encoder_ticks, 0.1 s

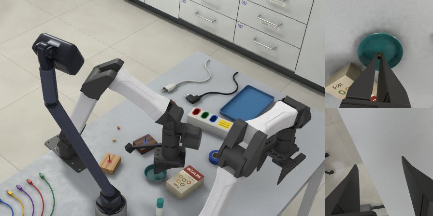R joints 2 25 75 80 91 2, 398 -294 118, 0 -3 -100, 1 100 -3, 75. L joints 61 23 98 58 90 11, 210 15 28, 0 -1 -100, 77 64 0, 8. Camera -624 -775 1302, 55 51 -65, 71 -71 4
2065,2329,2903,2960,3089,2069,75,2739,2307,3169,2709,3071,2169,8

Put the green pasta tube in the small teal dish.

2065,2329,2903,2960,3089,2069,75,2739,2312,3185,2688,3071,2167,7
